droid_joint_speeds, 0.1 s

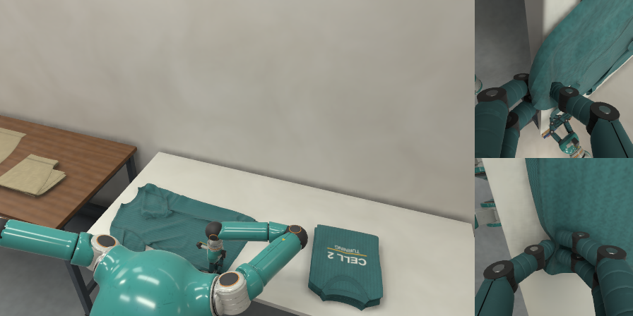R joints 104 53 -77 134 84 -86 107, 334 -79 19, 0 0 -100, 100 -5 0, 0, tips 0 -8 146, 12 9 147, -12 8 147. L joints 93 140 -126 136 1 27 -91, 276 351 27, 52 -61 -61, 79 6 62, 0, tips 0 2 145, 12 -15 148, -12 -6 148. Torso joints 389. Base. Camera -565 -453 1319, 76 25 -60, 32 -95 2

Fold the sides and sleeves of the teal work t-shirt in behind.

[0.01, 0.00, 0.01, 0.00, 0.02, -0.01, 0.00, 1.00, 0.000, 0.000, 0.000, 0.000, 0.000, 0.000, 0.000, 0.000, 0.000, -0.02, 0.00, 0.04, 0.01, 0.00, -0.01, 0.03, 1.00, 0.000, 0.000, 0.000, 0.000, 0.000, 0.000, 0.000, 0.000, 0.000, 0.000, 0.000, 0.000, 0.00]
